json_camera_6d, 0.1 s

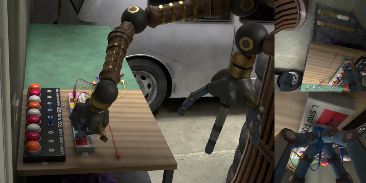R -210 145 1616, -38 51 78, -86 -49 -10, 17, tips 0 -18 179, 18 0 179, 1 19 179, -19 -1 179. L 231 96 1200, -18 80 57, -36 49 -79, 195, tips 0 110 179, 110 0 179, 0 -110 179, -110 0 179. Base. Camera 885, 10 -90 -42
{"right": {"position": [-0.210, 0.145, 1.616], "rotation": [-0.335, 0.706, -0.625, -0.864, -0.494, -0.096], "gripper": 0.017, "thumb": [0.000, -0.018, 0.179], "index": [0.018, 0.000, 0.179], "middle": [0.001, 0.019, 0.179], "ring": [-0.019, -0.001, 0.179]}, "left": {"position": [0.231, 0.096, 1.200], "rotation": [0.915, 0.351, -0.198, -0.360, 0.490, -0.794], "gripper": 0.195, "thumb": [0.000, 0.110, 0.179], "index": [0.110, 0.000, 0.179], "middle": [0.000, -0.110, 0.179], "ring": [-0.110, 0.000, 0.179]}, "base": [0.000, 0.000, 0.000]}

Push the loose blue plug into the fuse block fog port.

{"right": {"position": [-0.211, 0.147, 1.618], "rotation": [-0.334, 0.706, -0.625, -0.864, -0.495, -0.097], "gripper": 0.002, "thumb": [0.000, -0.018, 0.179], "index": [0.017, 0.000, 0.179], "middle": [-0.009, 0.005, 0.172], "ring": [-0.005, 0.009, 0.172]}, "left": {"position": [0.231, 0.096, 1.199], "rotation": [0.915, 0.351, -0.198, -0.360, 0.489, -0.794], "gripper": 0.195, "thumb": [0.000, 0.110, 0.179], "index": [0.110, 0.000, 0.179], "middle": [0.000, -0.110, 0.179], "ring": [-0.110, 0.000, 0.179]}, "base": [0.000, 0.000, 0.000]}
